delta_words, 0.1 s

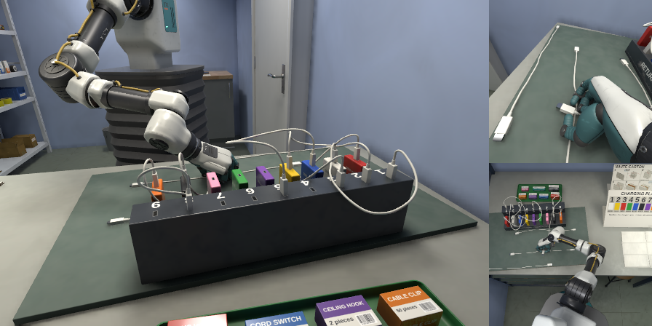R -77 337 715, -1 88 47, 100 -2 5, 9, tips 18 30 106, 18 64 108, 7 43 74, -10 40 66, -21 39 59. Base. Camera 347, -1 39 92, 100 2 0

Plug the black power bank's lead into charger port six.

R right 0 close 4t500505500i500495500m500500499r500500500l500500500
